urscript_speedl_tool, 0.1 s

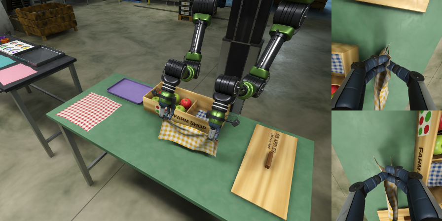R 5 617 693, 1 100 2, 55 -2 83, 0, tips 0 -5 141, 12 5 144, -12 6 144. L 200 620 568, 1 100 2, -49 3 -87, 0, tips 0 5 141, 12 -6 144, -12 -7 144. Base. Camera 772, 0 64 77, 100 0 0

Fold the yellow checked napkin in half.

speedl(in_tool([-0.002, -0.149, -0.009, 0.00, 0.00, 0.00]), a=5) # right
rq_move(255) # right
set_thumb([0.000, 0.000, 0.000]) # right
set_index([0.000, 0.000, 0.000]) # right
set_middle([0.000, 0.000, 0.000]) # right
speedl(in_tool([-0.008, 0.148, -0.006, -0.03, 0.00, 0.00]), a=5) # left
rq_move(255) # left
set_thumb([0.000, 0.000, 0.000]) # left
set_index([0.000, 0.000, 0.000]) # left
set_middle([0.000, 0.000, 0.000]) # left
set_base([0.000, 0.000, 0.00])
